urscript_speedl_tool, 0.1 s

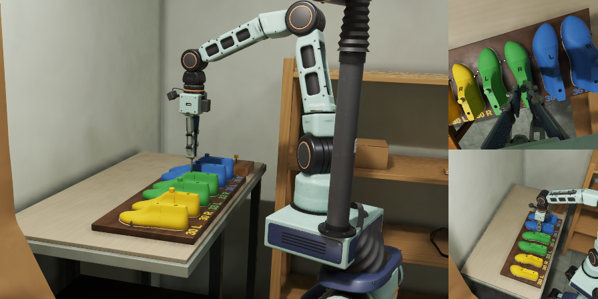R -90 341 1493, -1 100 1, 26 0 97, 14. Base. Camera 507, 1 22 98, 100 -3 0

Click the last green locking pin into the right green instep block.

speedl(in_tool([-0.003, -0.002, 0.065, 0.00, 0.00, 0.00]), a=5)
rq_move(255)
set_base([0.000, 0.000, 0.00])
